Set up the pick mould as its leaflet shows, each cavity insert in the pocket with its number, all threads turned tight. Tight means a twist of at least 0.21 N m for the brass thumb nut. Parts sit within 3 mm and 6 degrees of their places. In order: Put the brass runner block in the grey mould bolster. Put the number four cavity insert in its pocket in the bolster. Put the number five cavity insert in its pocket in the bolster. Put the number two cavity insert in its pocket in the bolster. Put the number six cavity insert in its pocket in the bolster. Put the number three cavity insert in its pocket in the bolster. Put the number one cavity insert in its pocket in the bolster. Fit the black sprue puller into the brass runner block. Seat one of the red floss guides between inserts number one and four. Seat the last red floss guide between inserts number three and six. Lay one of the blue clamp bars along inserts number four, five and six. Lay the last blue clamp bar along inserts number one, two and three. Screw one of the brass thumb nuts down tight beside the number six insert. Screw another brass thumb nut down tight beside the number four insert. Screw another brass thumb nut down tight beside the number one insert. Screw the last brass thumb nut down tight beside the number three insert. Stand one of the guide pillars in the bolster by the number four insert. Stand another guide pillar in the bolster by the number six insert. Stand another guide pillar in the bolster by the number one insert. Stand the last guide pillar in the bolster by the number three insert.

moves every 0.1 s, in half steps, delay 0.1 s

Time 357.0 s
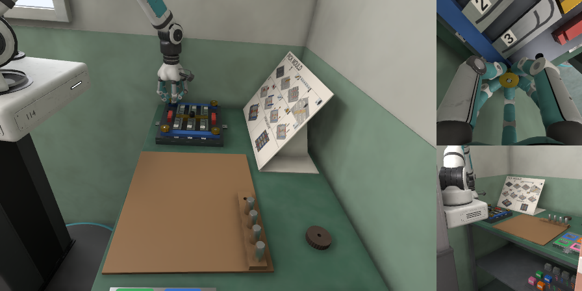C535 R461612495500600500401500511023t500480645i518493646m511516645r489516645l481495646e416474442

R499494498500606500500i479509486l524503485
R498494497500604500500
R498494497500604500500t500516491i478509485r513481486l525503485
R498494497500604500500
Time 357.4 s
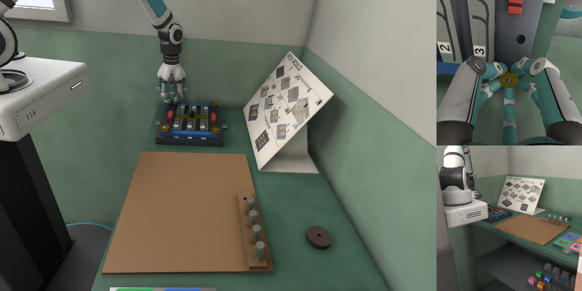C535 R461612495500600500438500578023t500480645i518494645m511516645r489516645l481495646e416474441

R498494497500604500500m487481487
R498494497500604500500
R498494497500606500500
R498494497500606500500
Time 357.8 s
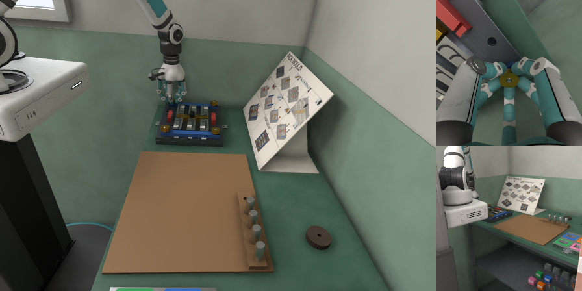C535 R461612495500600500511500599023t500480645i518494645m511516645r489516645l481495646e416474441

R498494497500604500500
R498494497500604500500
R498494497500604500500m488481486l525502485
R498494497500600500500
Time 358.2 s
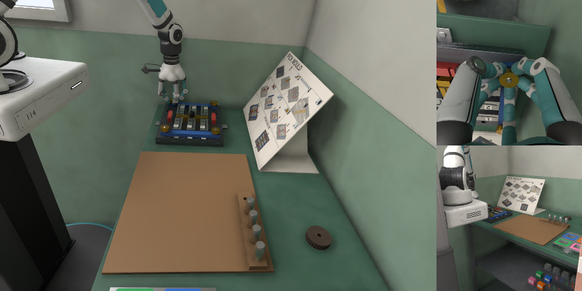C535 R461612495500600500578500562023t500480645i518494645m511516645r489516645l481495646e416474441

R498494497500586500500
R498494497500564500500
R498494497500532500500
R498494497500510500500
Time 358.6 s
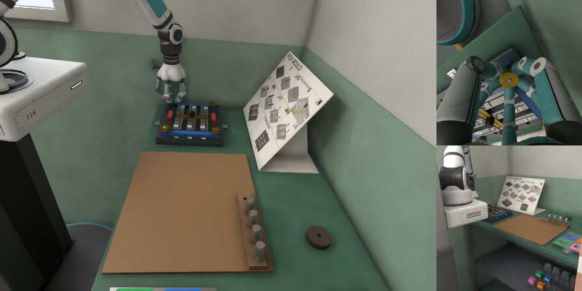C535 R461612495500600500600500504023t500480645i519494645m511516645r489516645l481495646e416474441

hold
Ri478510485m488481487r512481487l525502485
R496494498500498500500t500510494i485507491m492487492r508487492l517502491
Rt500503499i496502498m498497498r502497498l504500498
